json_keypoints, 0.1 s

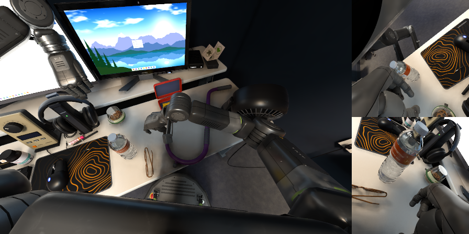R 331 121 95, 0 -3 -100, 9 100 -3, 36, tips 15 12 124, 15 82 125, 7 43 74, -10 40 66, -22 40 60. L 385 379 274, 17 9 -98, 87 46 19, 8, tips 15 -31 124, 15 -63 125, 6 -43 74, -10 -40 66, -22 -39 60. Base. Camera 106 9 584, 55 6 -83, 9 -100 -1
{"right": {"points": [330.7, 124.2, 214.5, 328.2, 92.9, 95.3, 333.3, 148.9, 93.8], "thumb": [14.8, 11.5, 124.1], "index": [14.7, 82.2, 125.0], "middle": [6.6, 43.4, 74.3], "ring": [-10.0, 39.8, 66.0], "little": [-21.7, 39.5, 59.5]}, "left": {"points": [364.8, 368.3, 391.7, 396.7, 385.1, 276.4, 372.7, 372.2, 271.2], "thumb": [15.1, -30.5, 124.0], "index": [15.2, -63.3, 125.3], "middle": [6.4, -43.3, 74.4], "ring": [-10.1, -40.1, 65.9], "little": [-21.7, -38.8, 59.5]}, "base": [0.0, 0.0, 0.000]}

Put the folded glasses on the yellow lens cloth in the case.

{"right": {"points": [291.2, 131.4, 217.9, 293.4, 101.0, 98.5, 289.6, 157.2, 97.4], "thumb": [14.9, 11.3, 124.1], "index": [14.5, 82.7, 125.2], "middle": [6.6, 43.3, 74.3], "ring": [-10.0, 39.8, 66.1], "little": [-21.3, 39.6, 58.9]}, "left": {"points": [364.9, 368.2, 391.7, 397.1, 385.2, 276.5, 372.7, 372.1, 271.2], "thumb": [15.0, -30.3, 124.0], "index": [15.1, -63.7, 125.5], "middle": [6.4, -43.3, 74.6], "ring": [-10.2, -40.0, 65.9], "little": [-21.5, -38.7, 59.5]}}
